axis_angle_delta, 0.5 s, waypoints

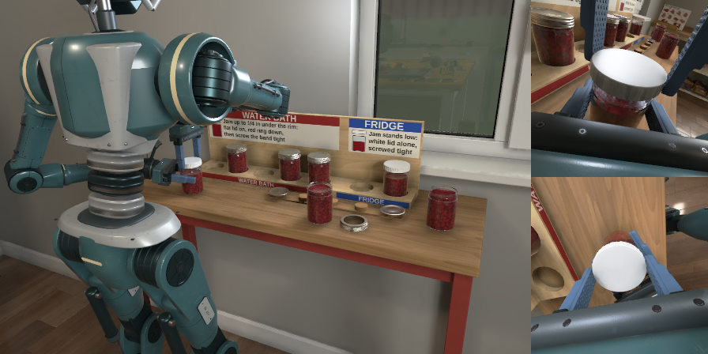R 345 82 111, -1 0 -100, -100 -1 1, 71. L 348 72 59, 39 -90 -18, -92 -39 0, 67. Base. Camera -659 -739 531, 82 45 -36, 47 -88 -5

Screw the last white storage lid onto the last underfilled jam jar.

right position: 0.0 -0.1 -0.3; rotation: -0.02 0.00 -1.00 64.5; gripper: 6.1
left position: 0.1 0.0 0.1; rotation: -0.03 -0.07 1.00 8.2; gripper: 5.7
